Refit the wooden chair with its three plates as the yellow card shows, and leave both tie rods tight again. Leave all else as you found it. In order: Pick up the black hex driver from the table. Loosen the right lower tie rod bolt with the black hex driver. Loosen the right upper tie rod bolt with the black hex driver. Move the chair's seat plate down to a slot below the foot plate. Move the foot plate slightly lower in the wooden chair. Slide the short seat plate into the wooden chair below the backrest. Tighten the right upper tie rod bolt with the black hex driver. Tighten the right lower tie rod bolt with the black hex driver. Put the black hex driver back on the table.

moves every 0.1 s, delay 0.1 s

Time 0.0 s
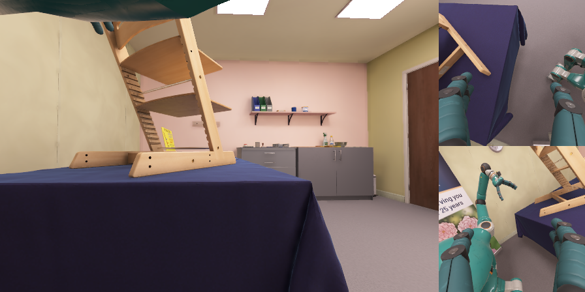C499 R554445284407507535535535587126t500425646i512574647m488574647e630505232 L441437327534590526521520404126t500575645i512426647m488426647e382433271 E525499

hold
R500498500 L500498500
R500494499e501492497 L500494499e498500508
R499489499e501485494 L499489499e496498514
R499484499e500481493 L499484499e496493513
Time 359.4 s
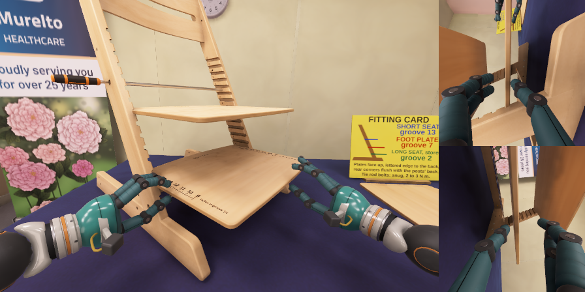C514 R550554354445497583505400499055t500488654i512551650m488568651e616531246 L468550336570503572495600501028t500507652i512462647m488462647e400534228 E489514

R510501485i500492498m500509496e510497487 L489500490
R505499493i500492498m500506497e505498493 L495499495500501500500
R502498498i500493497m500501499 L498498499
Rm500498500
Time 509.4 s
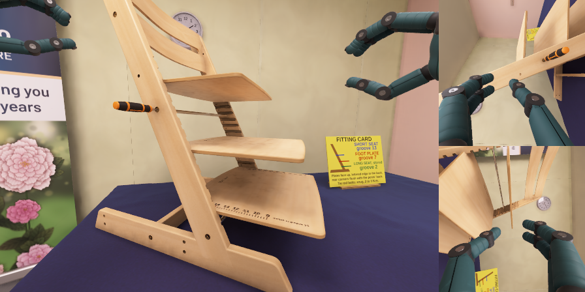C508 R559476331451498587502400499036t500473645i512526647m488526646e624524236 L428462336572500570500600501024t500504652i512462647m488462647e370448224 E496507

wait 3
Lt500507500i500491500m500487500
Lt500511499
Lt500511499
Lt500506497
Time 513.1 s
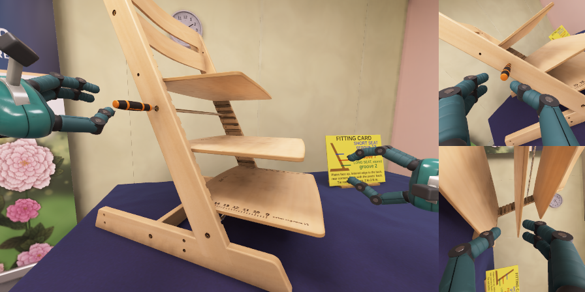C508 R575528348448499585502400499036t500473645i512526647m488526646e635504233 L450494329538497593576558471037t500506644i512453647m488450647e371464238 E496508

R501513505 L503494499487500470500
R501513506 L502494499487500470500
R501513506 L500493500486500470500
R502513506 L500493500486500470500
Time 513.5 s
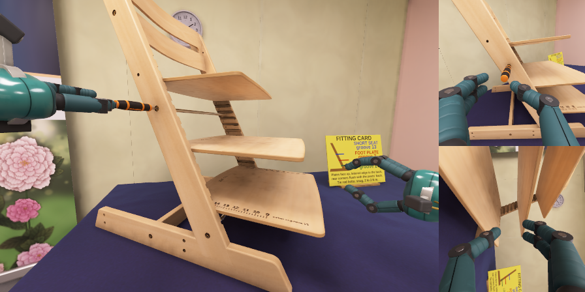C508 R576533350448499585502400499036t500473645i512526647m488526646e634506236 L451491329537499593592511464037t500506644i512453647m488450647e371465237 E496508

R502513506 L499494500487500470500
R502513506 L498494501487500470500
R501512506 L498494501487500470500
R501513505 L497494501487500471500
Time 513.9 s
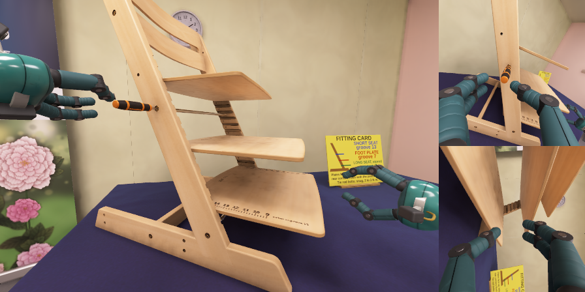C508 R576539353448498585502400499036t500473645i512526647m488526646e632508239 L450489329537502593586462466037t500506644i512453647m488450647e369466235 E496508

R502514505 L497495501487500470500e498499495
R502513506 L496495502487500470500e498497495
R501513506 L495495502487500470500e499495495
R501513506 L495497502486500470500e499495495
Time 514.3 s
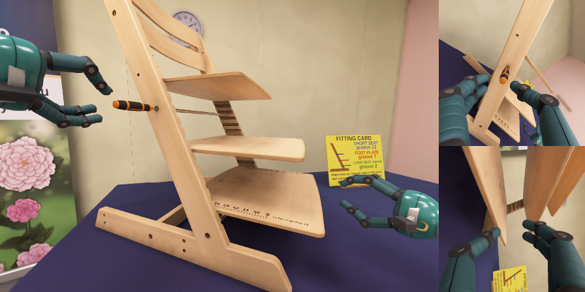C508 R577545355448499585502400499036t500473645i512526647m488526646e629511242 L449486330538504592560423478037t500506644i512453647m488450647e369465233 E496508

R502512506 L495497502486500470500e499496495
R502513505 L494498503486500470500e498499495
R501512505 L494498503488500473500e498502496
R501511504 L496499502490500476500e497503496
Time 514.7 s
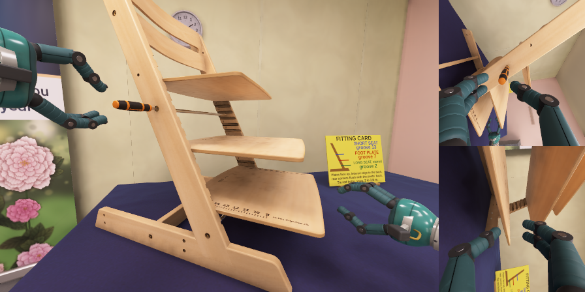C508 R577551358448499585501400499036t500473645i512526647m488526646e626513245 L447485331540505591519402497037t500506644i512453647m488450647e368464230 E496508

R501507504 L497499501492500481500
R501504503 L497499501495500488500
L498500501497500494500
L500500500
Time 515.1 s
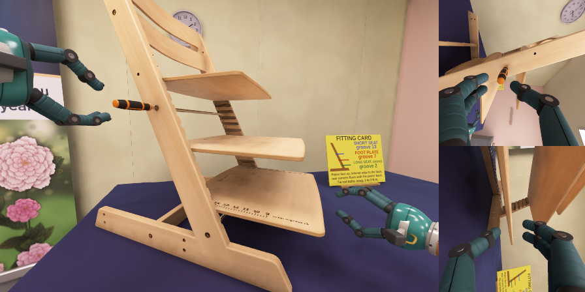C508 R578553359448499585501400499036t500473645i512526647m488526646e624515247 L445485331542505591495400508037t500506644i512453647m488450647e367465229 E496508

hold
hold
R498501503
R496500507
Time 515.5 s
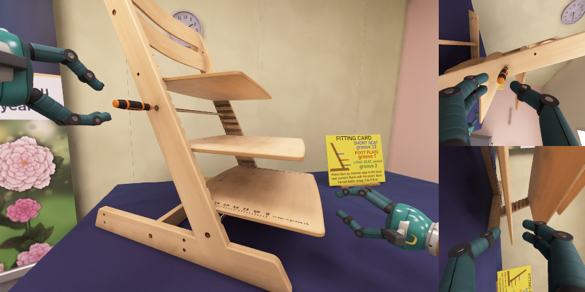C508 R578553359448499585501400499036t500473645i512526647m488526646e624515247 L445485331542505591494400508037t500506644i512453647m488450647e367465229 E496508

R493500512
R491500516
R488500519
R488499520
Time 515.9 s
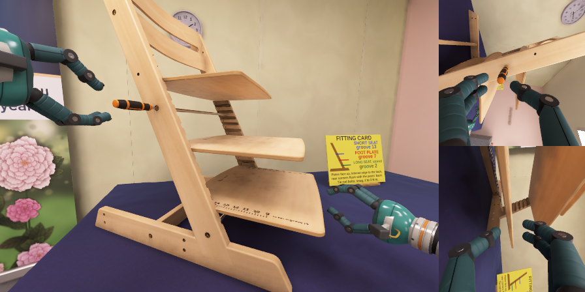C508 R574553365448499585501400499036t500473645i512526647m488526646e621516251 L445485331542505591495400508037t500506644i512453647m488450647e367465229 E496508

R488500519
R490500517
R492500515
R493499512
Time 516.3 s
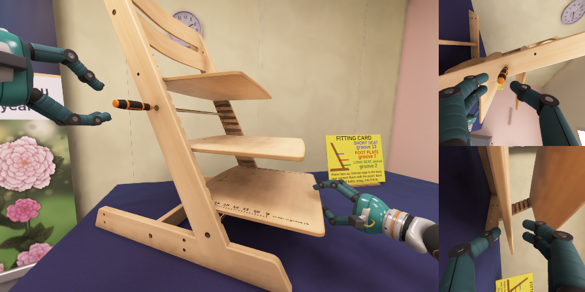C508 R569553373448499585501400499036t500473645i512526647m488526646e614517258 L445485331542505591495400508037t500506644i512453647m488450647e367465229 E496508

R495499508
R498500505
R499500502
hold
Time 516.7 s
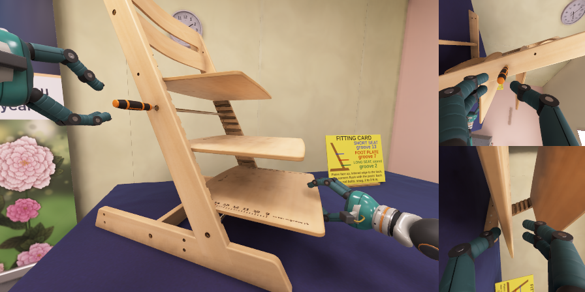C508 R568553376448499585501400499036t500473645i512526647m488526646e611517262 L445485331542505591495400508037t500506644i512453647m488450647e367465229 E496508

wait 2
Rt500503500i500495500m500496500
Rt500504500
Rt500504500i500495500m500496500
Rt500504500i500495500m500496500
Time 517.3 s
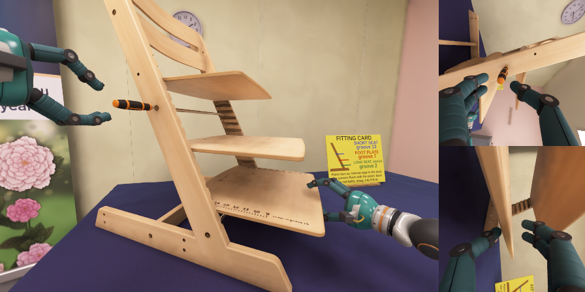C508 R567553376448499585501400499032t500475645i512523647m488523646e611517262 L445485331542505591495400508037t500506644i512453647m488450647e367465229 E496508

Rt500504500i500495500m500496500
Rt500504500i500495500m500496500
Rt500504500i500495500m500496500
Rt500504500i500495500m500496500
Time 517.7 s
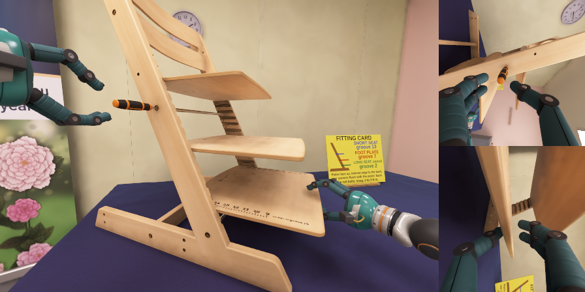C508 R567553376448499585501400499022t500479645i512518647m488519646e611517262 L445485331542505591495400508037t500506644i512453647m488450647e367465229 E496508

Rt500504501i500495500m500496501
Rt500499500i500494500m500496500
Ri500494500m500495500
Ri500494500m500494500
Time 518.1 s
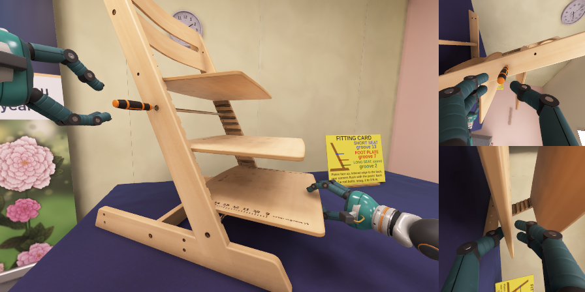C508 R567553376448499585501400500015t500482646i512512647m488515647e611517262 L445485331542505591495400508037t500506644i512453647m488450647e367465229 E496508

Ri500494500m500495500
Rm500495500
Rm500494500
Ri500498499m500499500
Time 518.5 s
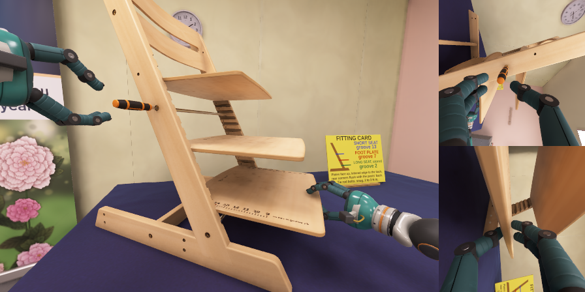C508 R567553376448499585501400499011t500480645i512506647m488509647e611517262 L445485331542505591495400508037t500506644i512453647m488450647e367465229 E496508

Rt500513495i500489494m500491495
Rt500525488i500480489m500483490
Rt500532482i500474484m500477486
Rt500530483m500479488
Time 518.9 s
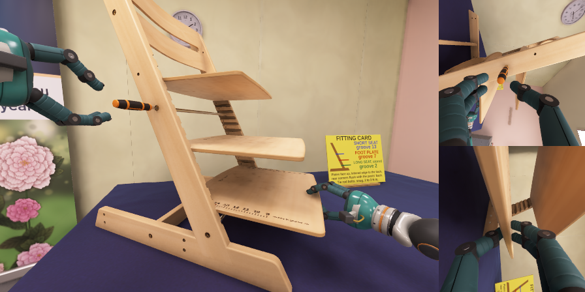C508 R567553376448499585501400499005t500483644i512504646m488505645e611517262 L445485331542505591495400508037t500506644i512453647m488450647e367465229 E496508

hold
Ri500474485
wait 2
R501500500
R502500500
R503500499
R504500498
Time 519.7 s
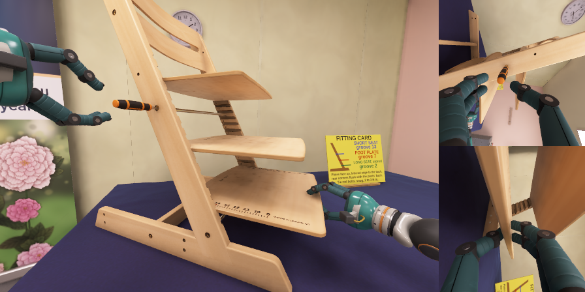C508 R568553376448499585502400499004t500484644i512504646m488504645e611517262 L445485331542505591495400508037t500506644i512453647m488450647e367465229 E496508

R505500498 L500500500
hold
hold
R503500499
